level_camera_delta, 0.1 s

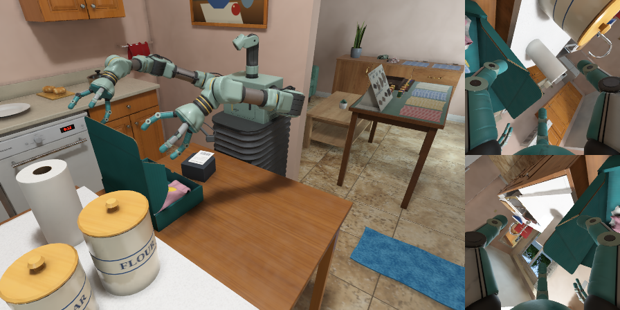R -552 361 981, -28 53 -80, 95 26 -16, 123, tips 0 -70 147, 60 35 146, -60 35 147. L -213 362 705, -73 53 -43, 34 -26 -90, 123, tips 0 69 147, 60 -35 147, -60 -35 147. Base. Camera 710, -1 50 87, 100 1 0

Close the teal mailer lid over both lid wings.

R492501492500502500501t500500500i500500500m500500500 L493500491500498500501t500500500i500500500m500500500 B500500500
